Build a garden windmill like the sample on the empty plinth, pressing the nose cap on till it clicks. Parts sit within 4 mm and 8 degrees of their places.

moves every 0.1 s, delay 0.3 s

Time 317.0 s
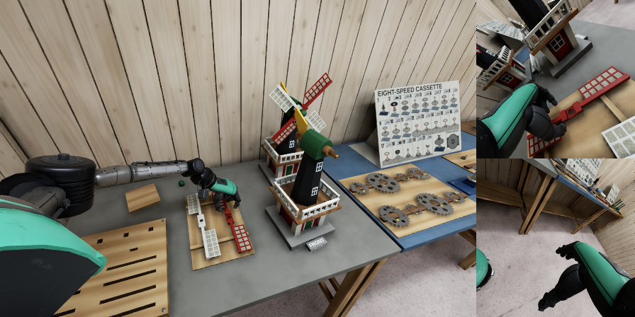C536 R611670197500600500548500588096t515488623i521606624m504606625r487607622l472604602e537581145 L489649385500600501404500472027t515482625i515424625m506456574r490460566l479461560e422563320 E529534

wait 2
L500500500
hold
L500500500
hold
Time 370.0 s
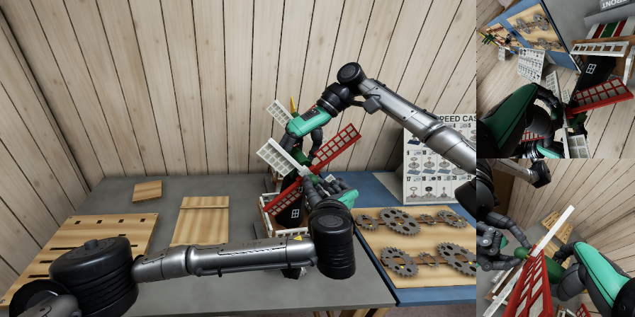C533 R540577367500600500401500485044t515517624i524576625m507576625r490543556l478542550e588546298 L543578348482497598416449483016t515469624i523439624m506436625r490457556l478459551e450577291 E497531

Lt500501500i500498500m500498500
Lt500502500i500498500m500498500
Lt500506500i500494500m500494500r500501501l500501501
Lt500508500i500491500r500501502l501503503
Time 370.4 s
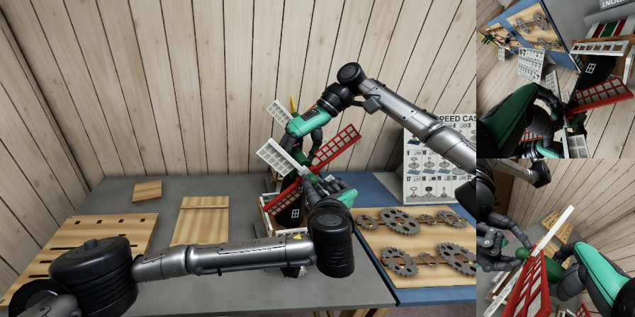C533 R540577367500600500401500485044t515517624i524576625m507576625r490543556l478542550e588546298 L543578348482497598416449483020t515471624i523437624m506435625r490457556l478459551e450577291 E497531

L500500500t500506500i500493501r500502506l500501504
Li500497501r500501504l500501503
Lm501499500l500499504
L501499498499501500500r500502503l501501504
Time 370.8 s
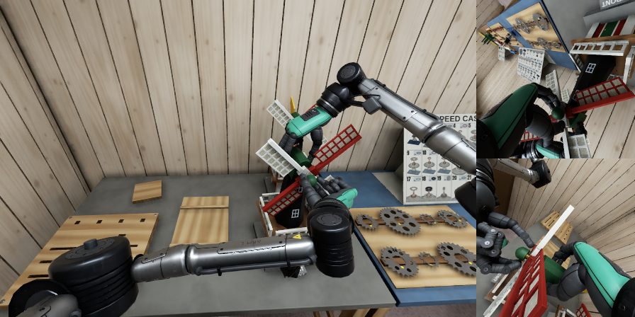C533 R540577367500600500401500485044t516517624i524576625m507576625r490543556l478542550e588546298 L543578348482496598416449483033t515477624i523429625m506429625r490458557l479461553e450577291 E497531

L501499496498502500500r500502503l501500504
Rt501522496 L501498495498502500500r500501503l501501502
L501498495498502499500r500500502l500500501
Ll500500501
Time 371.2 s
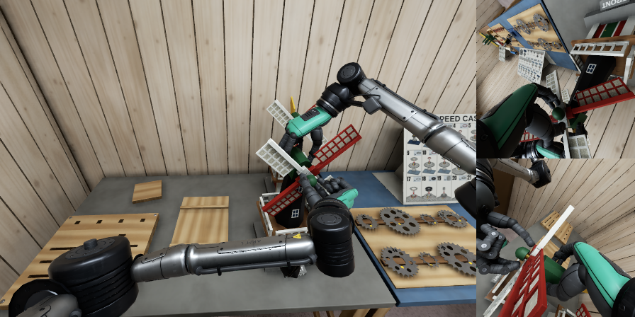C533 R540577367500600500401500485044t516517624i524576625m507576625r490543556l478542550e588546298 L543578348483497598416449484036t515479624i523428626m506428625r490460561l478461557e450577291 E497531

L500500499r500499501
Lr500499501
hold
Rt502527494i499487498m499488497l500500501
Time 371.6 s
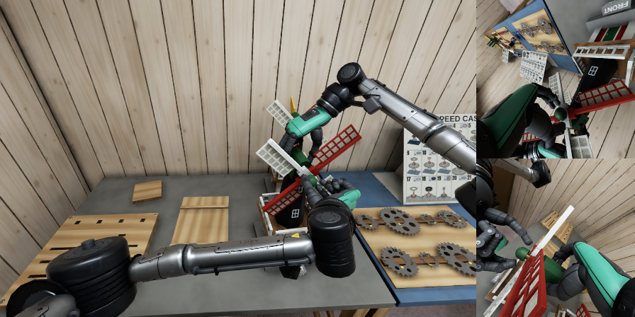C533 R540577367500600500401500485044t516517624i524576625m507576625r490543556l478542550e588546298 L543577346485500599415449487036t515479624i523428626m507428625r490460565l479461560e449577291 E497531

Rt503539487i498480495m499482494r500500501 L500500499
Rt504541486i498479495m499481494 L500500499500501501500t500498500i500503500m500503500
Rt504542486i498478495m499479494l501500500 Lt500495500i500505500m500505500
Rr500500499 L499500500i500506500m500505500
Lt500496500i500506500m500505500
Lt500497500i500506500m500505500
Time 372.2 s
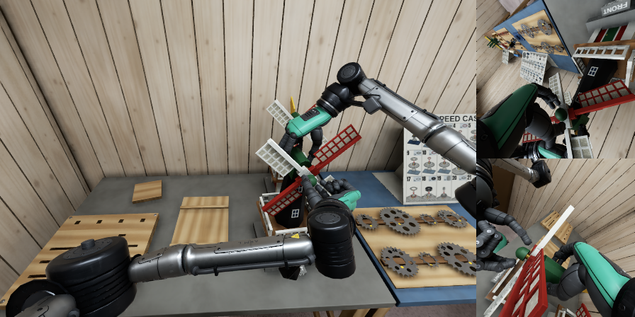C533 R540577367500600500401500485043t516518624i523576625m506576625r490543556l478542551e588546298 L543577346486500599415449488034t515478624i523429626m507429625r490460566l479461560e449577291 E497531

Lt500497500i500506500m500505500
Lt500496500i500506500m500505500
Lt500501500i500500499m500505500
Lm500506500
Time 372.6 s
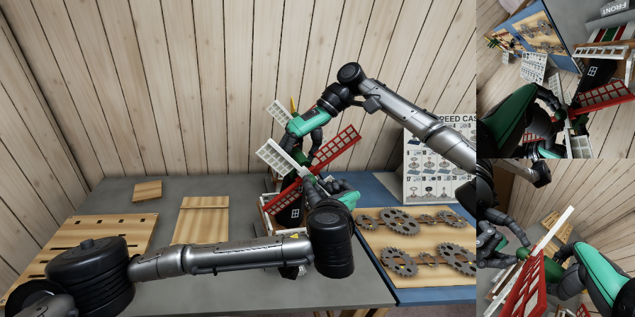C533 R540577367500600500401500485043t515517625i523575625m506575625r490543556l478542551e588546298 L543578346486500599415449488023t515474624i523436626m507435625r490460566l479461560e449577291 E497531

Lt501492498i499507498m500503498
Rt503542485m500480493 Lt502477493i498514496m499509495r500499498l500500498
Lt502475492i498515496m499510494r500500497l501500497
Lt503474491i498515495m499511495
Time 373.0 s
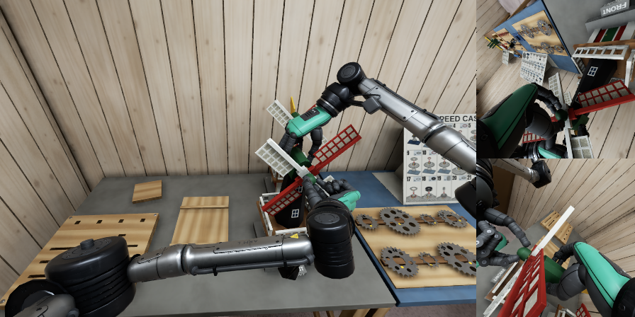C533 R540577367500600500401500485043t516517625i523576625m506575625r490543556l478542551e588546298 L543578346486500599415449488020t515474624i524437625m507441626r490460566l479461560e449577291 E497531

L499500503t504473490i497516494m499513493r500500497l501499497
L499500505t505481494i497514495m499512494r500500497
R500500499 L498499507t504488496i497511496m500510494l500500498
R500500497 L498499508t504493498i498508497m500508496r499499498l500500498
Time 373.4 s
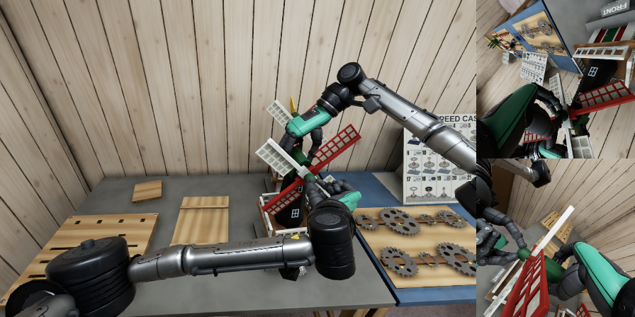C533 R540577368500600500401500485043t515517624i523576625m506575625r490543556l478542551e588546298 L543578345486500599415449488010t513466623i524441625m506441625r491460563l479461557e449577291 E497531

L497500510t504498500i499505499m500504498r499499499l500499499
R500501496 L497500510t504499500i499504499m500503498r500499501l500500501
R501501496 L496500511501499500500
R501501495 L495500512r500500502l500501502
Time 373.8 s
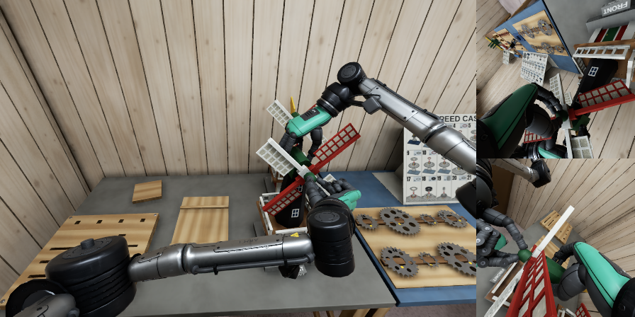C533 R540577367500600500401500486043t513518624i523575625m506576625r490543556l478542551e588546298 L544577346487500599415449489011t513467623i524442625m506442625r490459560l479460554e449577291 E497531

Rt510542485
Lt502496500i499504499m500501500r500500501
R500501499 L496500506
R500501502 L499500498t501490498
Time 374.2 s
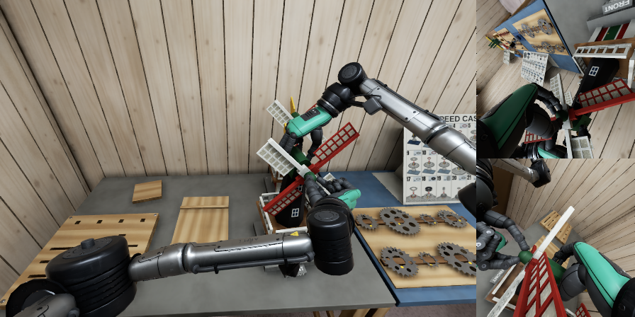C533 R540577367500600501401500486043t510518624i523575625m506576625r490543556l478542551e589546298 L544577347487499599415449488013t513469623i524441626m506442624r490459561l479460556e449577291 E497531

Lt502489498i499507498m500501499
L500500498t502488497i499508497m500502498
Lt502488497i498509497m500503498r500500499
Lt502487497l500499499
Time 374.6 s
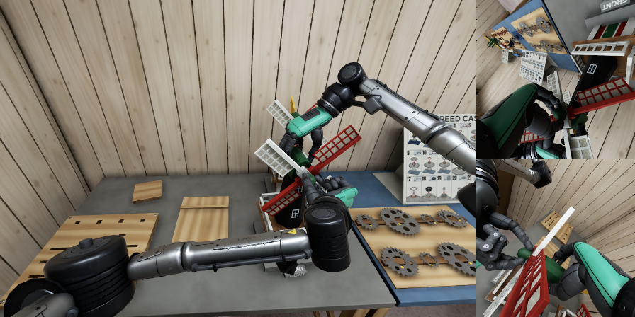C533 R540577367500600500401500485043t515517625i524576625m507575625r490543556l478542551e589546298 L543577348486499599415449487017t513472624i524439626m506441625r490459562l478461556e449577291 E497531

Lt503486496i498510497m500504499
L500500496t503484496r499500499l500499498
L501500493t503483495i498511496m500505498r499500498
L501500492
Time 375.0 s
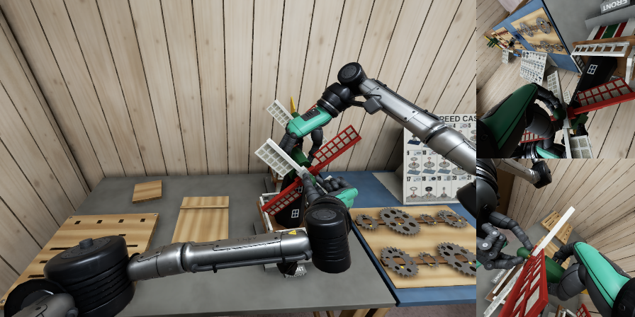C533 R540577367500600500401500485043t515517625i524576625m507575625r490543556l478542551e588546298 L543577348486499599415449487016t513471624i524439626m506441624r490459561l478460556e449577291 E497531

L501500493t504482494i497513495m499506497r500499499
hold
Lt504480493i498514495m499507497r500499499l501500499
L500500500
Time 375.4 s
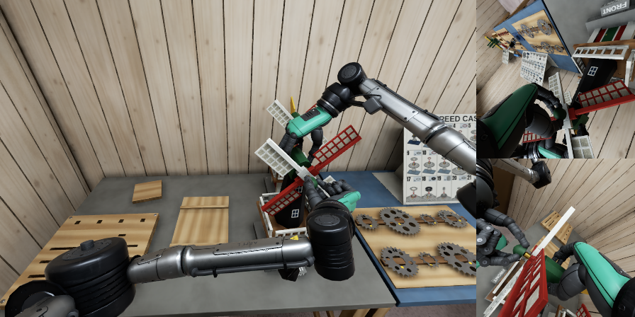C533 R540577367500600500401500485043t515517625i524576625m507575625r490543556l478542551e588546298 L543577345486499599415449487015t513470624i524439626m506441624r490459560l478459554e449577291 E497531

Lt504478492i497516494r500500498
hold
L500499500499502500500t504477492i495518494m500505498r500499499l500499499
L499498500498503500500
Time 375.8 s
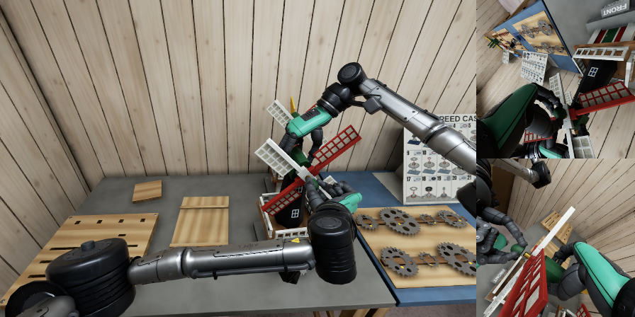C533 R540577367500600500401500485043t515517625i524576625m507575625r490543556l478542551e588546298 L543578344486499599415449487013t513469623i526438626m505444623r490458559l479459553e449577291 E497531

L499498501498504500500t505476491i496520493m501507497r500499499l500499499
L499498501498504500500t505474490i496523491m500509496l500500499
L499498501499504500500
L499499500499504500500
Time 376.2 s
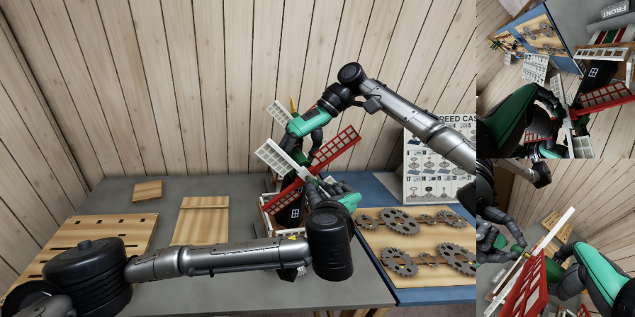C533 R540577367500600500401500485043t515517625i524576625m507575625r490543556l478542551e588546298 L543577344489501599415449491013t513468623i524437627m505444624r490457558l478458552e448577291 E497531

L499499502
L499500503499501500500
L500500504
L500500504
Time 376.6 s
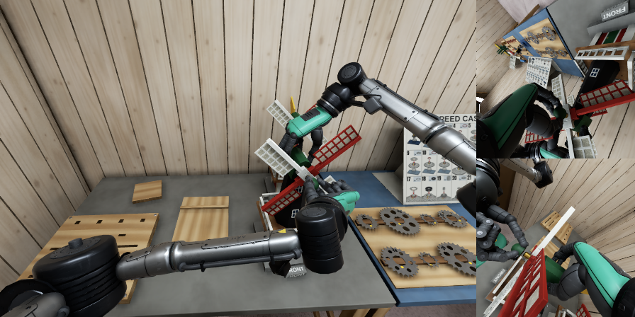C533 R540577367500600500401500485043t515517625i524576625m507575625r490543556l478542551e588546298 L543577344495503600414449497012t513468624i524438627m505445624r490457557l478459551e445577291 E497531

L500500505
L499500505t504473489i496523491m501507497r500500499
Lt504471488i496524491m501508497
Lt504473489i495523491m501507497
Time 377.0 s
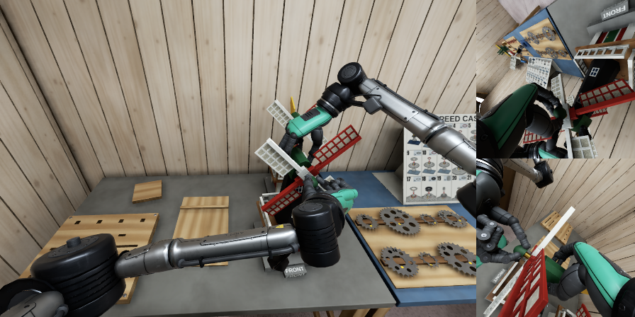C533 R540577367500600500401500485043t515517625i524576625m507575625r490543556l478542551e588546298 L543577346495503600414449497012t513468624i524438627m505445624r490457557l478459551e445576291 E497531

hold
Lt510476491i493523490
Li497523491m499508496
Rt500540485i498475494 Lt506483492i499512495m498512494
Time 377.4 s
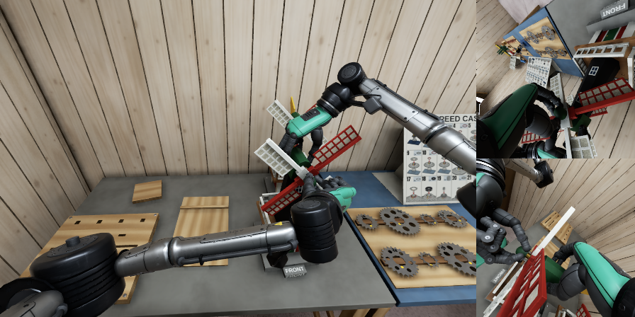C533 R540577367500600500401500485043t516517625i524576626m507575625r490543556l478542551e588546298 L543577347495503600414449497009t509466622i525438627m506446624r490457556l478459551e445576292 E497531

Lt506480490i499513494m498514493
R501501500 Lt507477488i500515493m499514492
L500500502t506479488
Rt499540485i499475494 L503498503t504484490i494515493m501510494
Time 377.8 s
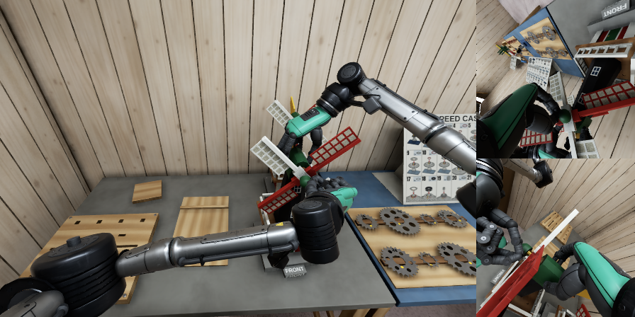C533 R539577367500600500401500486043t519518624i523577626m506575625r490543556l478542551e588546298 L543577347495503600414449498000t512454619i520449624m505447623r490457556l478459551e445576292 E497531

L506497503t503484491i493516493m499510495
L508497502i494516493
L508497499t503487494i495514494m500506498r500500501
L508497496501499500500t501499500i497505497m500499501r500502503l501502502
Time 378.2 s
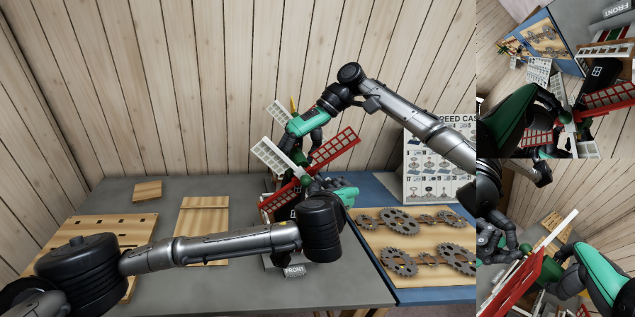C533 R539577367500600500401500486043t518518624i523577626m506575625r490543556l478542551e588546298 L544577347495503600414449498000t517446616i525450624m506454620r490457556l478459551e446576292 E497531

L507498490502497500500t499513506i499496500m501491504r500502505l500501505e510494502
L505500485502496500500t499518507i500490502m501487505r500502508l501502507e509490504
Rt501541485i498477494 L501502484502496500500t498518506i501492502m501488505e504488505
L493505487502495499500r500500504l501501504e498489505
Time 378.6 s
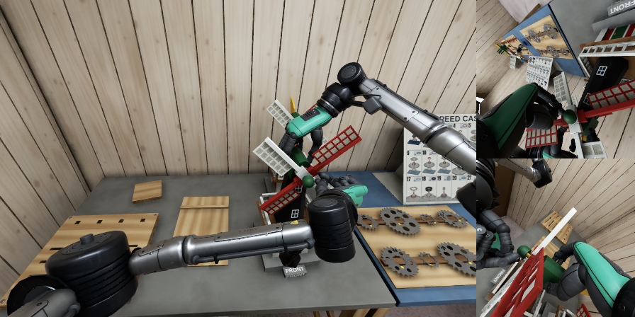C533 R540577367500600500401500485043t516518624i523576626m506575625r490543556l478542551e588546298 L548575347494503600414449497000t516445617i525454623m505457620r490458557l478459552e450575292 E497531

L488505491t497519506i501495502r500500502e493492504
L488504495500498500500t497519506i502495503
L491503498t497519506i502495503m500489506
Lt496519506
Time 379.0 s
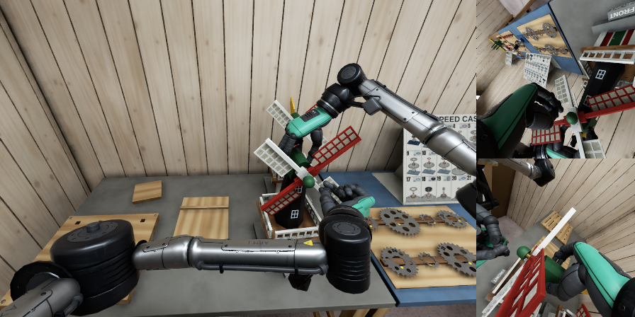C533 R539577367500600500401500485043t515518624i523576626m507575625r490543556l478542551e588546298 L547577340487499599414449489000t516445617i525448624m505454620r490460565l479461559e451571294 E497531

hold
Lt499504501i499500500
Lm501500500
L499500501t501500501i498500499
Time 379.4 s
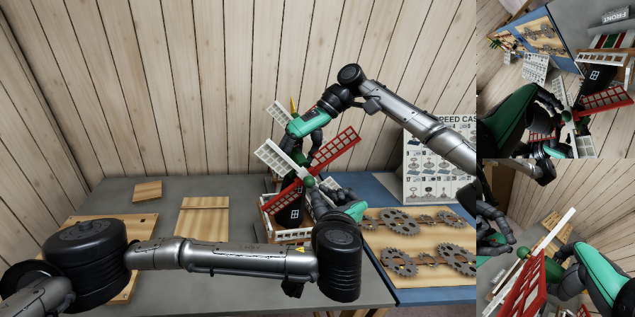C533 R540577367500600500401500485043t514518624i523576625m507575625r490543556l478542551e588546298 L544578339486499599415449488001t514460622i527443627m505445625r490460566l479461560e448571294 E497531

L498500502501501500500
L498501504501502500500t501499501
L498501504501503500500
L498500505t501499501i499501499m500500499
L499500505
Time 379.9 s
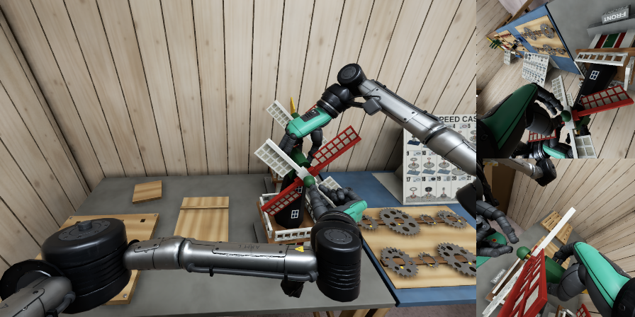C533 R540577367500600500401500485043t514518624i523576625m507575625r490543556l478542551e588546298 L543578340487499599415449488006t514464623i525443626m506443626r490460566l479461560e448571294 E497531

L499500505
L499500505
L500499505
L500499505
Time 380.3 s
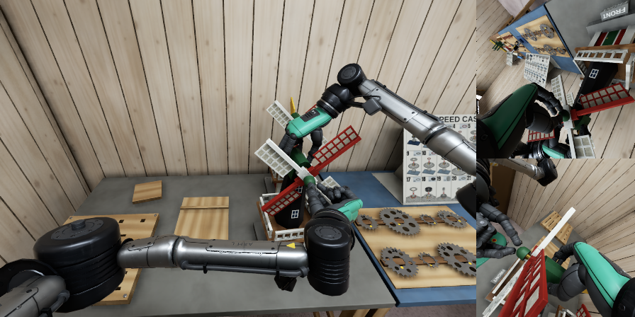C533 R540577367500600500401500485043t514518624i523576625m507575625r490543556l478542551e588546298 L543578341489498599414449490004t514463624i524444626m506444625r490460566l479461560e446570295 E497531

R500500499t505541485 L499500506
L499500507
R501501498 L498500507500500500500i500499500m500500501
R501501497 L497500508
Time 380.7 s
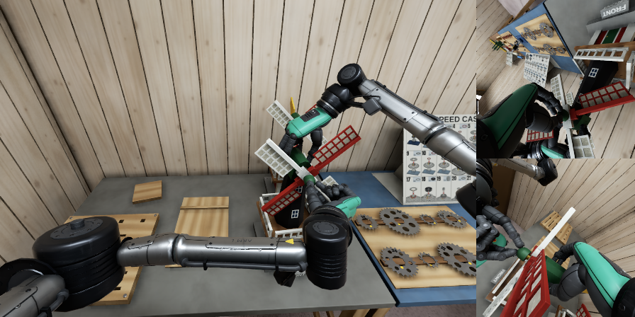C533 R540577367500600500401500485043t513518624i523576625m507576625r490543556l478542551e588546298 L543578343489498599414449490004t515463624i524444625m506443625r490460566l479461560e446570295 E497531

L497500509
R500501497 L497500510t501499500
L496500510m501499502
R501501496t509541485 Li500500501
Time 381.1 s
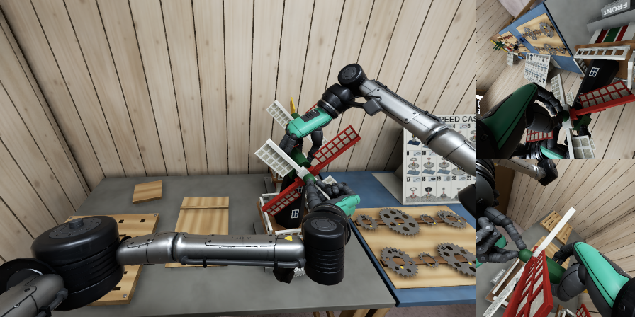C533 R540577367500600500401500486043t512518624i523576625m506576625r490543556l478542551e589547298 L543578344491498600414450491005t515464625i524444625m506444624r490460566l479461560e445570295 E497531

R501501497 L495501507t501498499
R500501499 L496501504
R500501500t510541485 L496501500
R500501501 L497501497i500501499
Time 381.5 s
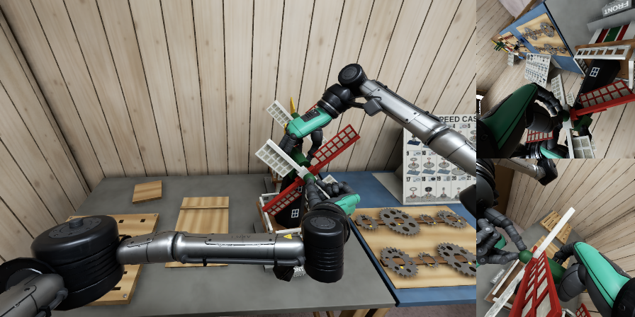C533 R540577367500600501401500486043t510518624i523576625m506576625r490543556l478542551e589547298 L543578345491498600414450491005t515464625i524443625m506444625r490460566l479461560e445570295 E497531

L498501497
L500501498m500499501
L500500499t500500501
Lm499500499
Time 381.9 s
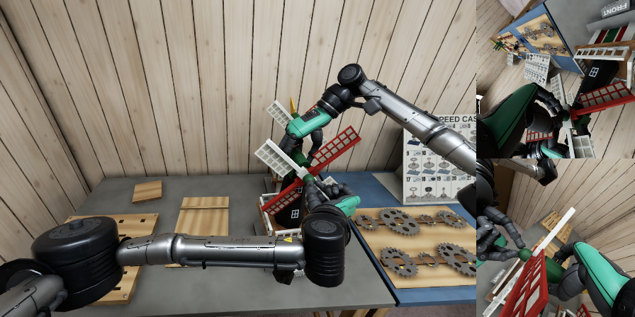C533 R540577367500600500401500486043t515518624i523576625m507575625r490543556l478542551e588547298 L543578343490498599414450490004t515462624i524443626m507444626r490460566l479461560e445570295 E497531

Lt500501500
hold
Lt500503500i500497500m500498500
Lt500508500i500491500m500492500
Lt500513500i500486500m500487500
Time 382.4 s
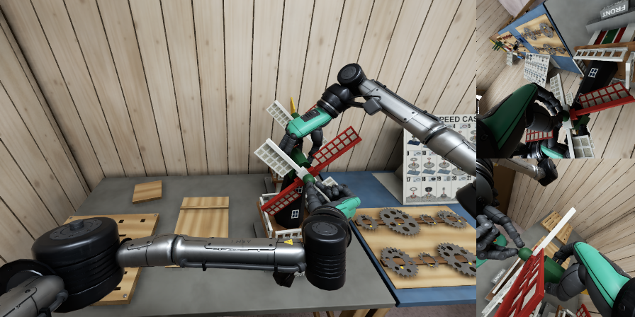C533 R540577367500600500401500485043t515518624i523576625m507575625r490543556l478542551e588546298 L543578343490498599414449490004t515462624i524444625m506443625r490460566l479461560e445570294 E497531

Lt500513500i500487500m500487500
hold
hold
hold
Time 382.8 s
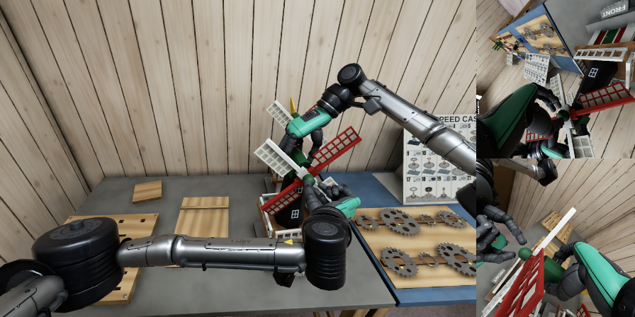C533 R540577367500600500401500485043t516518624i523576625m507575625r490543556l478542551e588546298 L543578343490498599414449490024t515472624i524433625m506433625r490460566l479461560e445570294 E497531

hold
L500500501
L499500505
L498500510
L498500512
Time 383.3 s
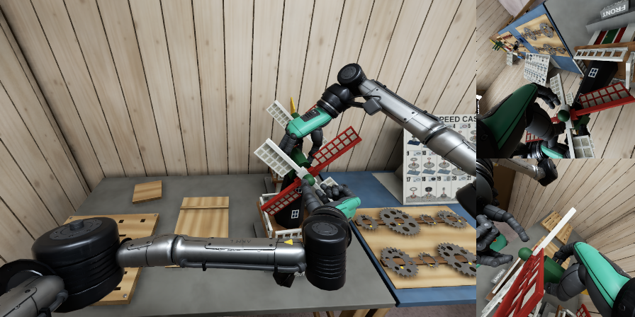C533 R540577367500600500401500485043t516518624i523576625m507575625r490543556l478542551e588546298 L543578343490498599414449490035t515478624i524428625m506428626r490460566l479461560e445570294 E497531

L499500510
L499500506500501500500
hold
hold
